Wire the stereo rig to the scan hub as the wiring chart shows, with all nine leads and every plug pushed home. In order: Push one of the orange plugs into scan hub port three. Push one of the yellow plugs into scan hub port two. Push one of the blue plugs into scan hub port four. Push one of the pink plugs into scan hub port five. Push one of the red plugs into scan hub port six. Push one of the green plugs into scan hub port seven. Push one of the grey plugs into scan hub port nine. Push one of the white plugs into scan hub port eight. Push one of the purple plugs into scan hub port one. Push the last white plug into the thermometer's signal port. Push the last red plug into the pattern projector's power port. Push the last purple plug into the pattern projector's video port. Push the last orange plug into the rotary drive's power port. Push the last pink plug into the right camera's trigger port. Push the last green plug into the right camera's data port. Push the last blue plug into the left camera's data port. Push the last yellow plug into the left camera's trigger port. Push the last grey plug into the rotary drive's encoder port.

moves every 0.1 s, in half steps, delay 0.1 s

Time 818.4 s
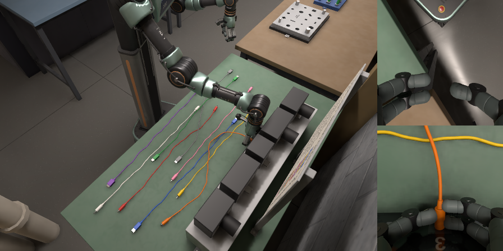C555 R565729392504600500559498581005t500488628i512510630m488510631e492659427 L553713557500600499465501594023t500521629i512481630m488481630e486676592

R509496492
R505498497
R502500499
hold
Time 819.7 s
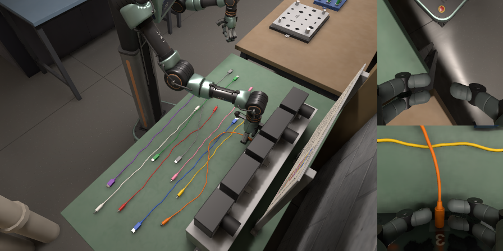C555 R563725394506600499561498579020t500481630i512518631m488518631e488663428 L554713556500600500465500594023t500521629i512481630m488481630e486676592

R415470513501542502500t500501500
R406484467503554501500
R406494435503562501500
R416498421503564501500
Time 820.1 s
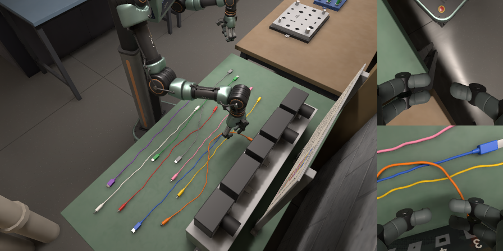C555 R544720393505600497584497554019t500481630i512518631m488518631e470670427 L554713557500600499465500594023t500521629i512481630m488481630e486676592

R419498415502566499500
R420498416502566499500
R420498416502566499500
R421498418502566499500
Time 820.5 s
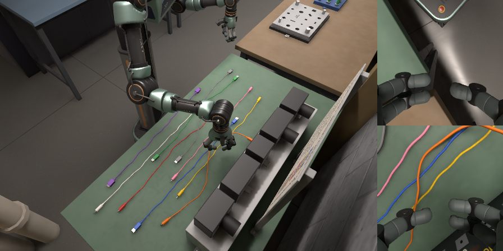C555 R526720374504600496600496507019t500482630i512518631m488518631e454665411 L554713556500600500465500594023t500521629i512481630m488481630e486676592

R422498420500564500500
R422498420500564500500
R419498415502562499500
R417498411501556497500
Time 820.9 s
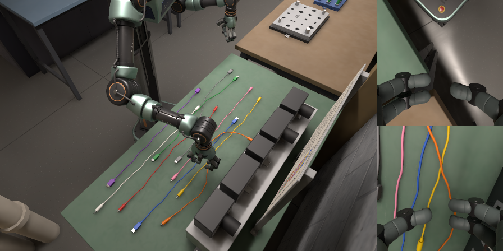C555 R509720356502600495591496459019t500482630i512518631m488518631e440655399 L554713556500600500465500594023t500521629i512481630m488481630e486676592

R416502414499544498500
R425510423500528500500
R447520446500514500500
R477526477
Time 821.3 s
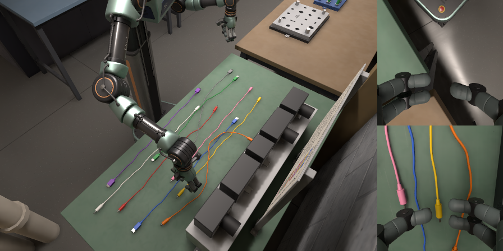C555 R492722338502600495575496434019t500482630i512518631m488518631e433644392 L553713556500600500465500594023t500521629i512481630m488481630e486676592

R492518496498500501500
R498504501 L499500503
hold
hold
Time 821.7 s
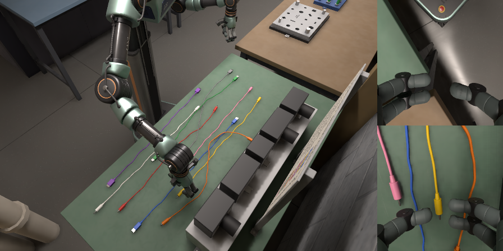C555 R491725336501600495575496434019t500482630i512518631m488518631e435645392 L554713556500600500465500594023t500521629i512481630m488481630e486676592

R497506502500498500500t500499500i500501500m500501500
R494518499499494498500
R496534498499494498500
R493546497500496500500
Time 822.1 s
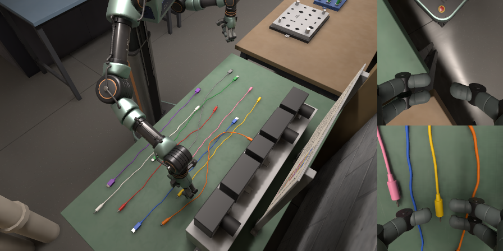C555 R490728335502600495576495436021t500481630i512519631m488518631e435646393 L554713556500600500465500594023t500521629i512481630m488481630e486676592

R496540498
R498526501
hold
hold
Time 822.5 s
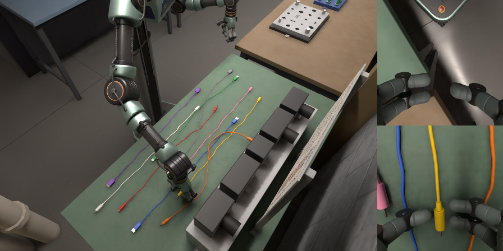C555 R489736335502600495577496437020t500481629i512519631m488519631e440651395 L554713556500600500465500594023t500521629i512481630m488481630e486676592

R498502501t500499501
Rt500498501
Rt500503501i500496500m500496500
Rt500504501i500495500m500495500
Ri500495500m500495500
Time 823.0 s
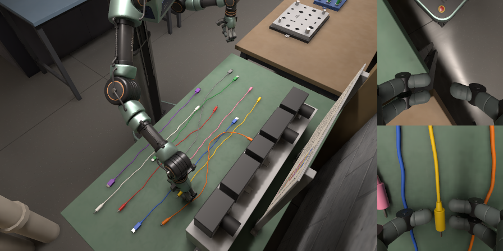C555 R489736335502600495577496437018t500482629i512517631m488517631e441651396 L554713556500600500465500594023t500521629i512481630m488481630e486676592

Rt500503501i500495500m500495500
Rt500503501i500495500m500495500
Ri500495500m500495500
Rt500498500i500495500m500500499
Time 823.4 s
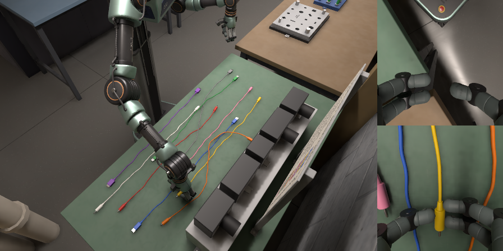C555 R489736335502600495577496437009t500486629i512511631m488512631e441651396 L554713556500600500465500594023t500521629i512481630m488481630e486676592

Rt500501499i500498499m500497498
Rt500508496i500494496m500492496
Rt500514493i500490494m500488494
Rt500515491i500489493m500487493
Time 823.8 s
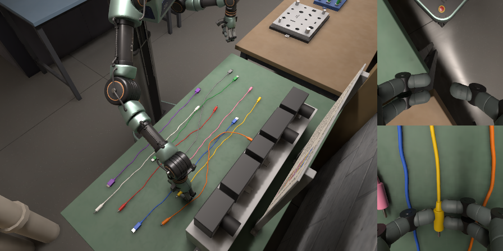C555 R489736335502600495577495437006t500486628i512509630m488510630e441651396 L554713556500600500465500594023t500521629i512481630m488481630e486676592

Rt500514492
Ri500489494
hold
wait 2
R499486503500498500500
